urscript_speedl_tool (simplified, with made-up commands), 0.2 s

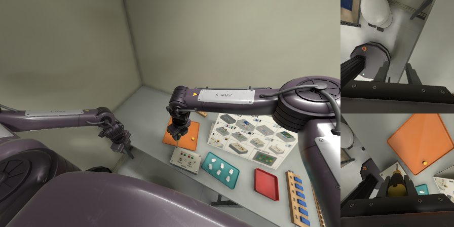R 43 552 297, 0 100 0, 78 0 63, 33. L -259 653 270, 0 100 0, 23 0 97, 42. Base. Head 20 50. Camera 755, 0 77 64, 100 0 0

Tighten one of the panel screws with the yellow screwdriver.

right: speedl(in_tool([-0.001, 0.003, 0.000, 0.00, 0.01, 2.14]), a=5)
right: rq_move(254)
left: speedl(in_tool([0.000, 0.000, 0.000, 0.00, 0.00, 0.00]), a=5)
left: rq_move(157)
set_base([0.000, 0.000, 0.00])
set_head([0.00, 0.00])
